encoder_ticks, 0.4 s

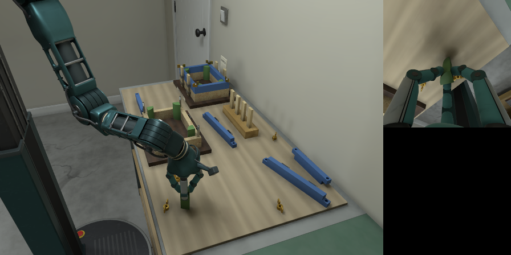R joints 56 16 84 37 -84 113, 371 -310 82, 0 0 -100, -98 -21 0, 17, tips 0 -17 151, 14 8 151, -15 9 151. Torso joints 836. Base. Camera 216 -878 709, 25 79 -56, 95 -31 -2
2682,2231,3002,2468,1094,3335,17,0,-17,151,14,8,151,-15,9,151,836,0,0,2048

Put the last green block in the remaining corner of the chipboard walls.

2682,2233,3039,2466,1063,3358,16,0,10,134,-17,-10,126,17,-10,127,836,0,0,2048
